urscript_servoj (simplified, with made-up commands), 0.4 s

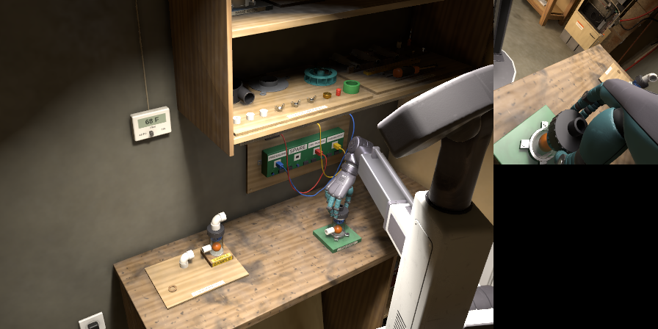R joints 1 89 254 30 -112 -123, 704 70 128, 0 -1 -100, -61 79 -1, 54, tips 15 12 122, 24 81 123, 6 80 123, -8 31 78, -18 32 70. Torso joints 696. Base. Camera -612 549 1160, 84 -10 -53, -11 -99 0
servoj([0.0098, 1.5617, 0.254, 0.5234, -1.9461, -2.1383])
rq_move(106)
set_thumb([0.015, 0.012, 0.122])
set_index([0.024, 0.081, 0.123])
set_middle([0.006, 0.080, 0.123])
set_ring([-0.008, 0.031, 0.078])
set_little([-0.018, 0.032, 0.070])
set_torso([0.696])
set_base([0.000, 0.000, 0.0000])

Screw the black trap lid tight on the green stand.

servoj([0.0523, 1.5607, 0.207, 0.6263, -1.6852, -1.7418])
rq_move(158)
set_thumb([0.015, 0.024, 0.121])
set_index([0.023, 0.071, 0.123])
set_middle([0.007, 0.070, 0.122])
set_ring([-0.008, 0.030, 0.071])
set_little([-0.016, 0.032, 0.063])
set_base([0.000, 0.000, -0.0001])
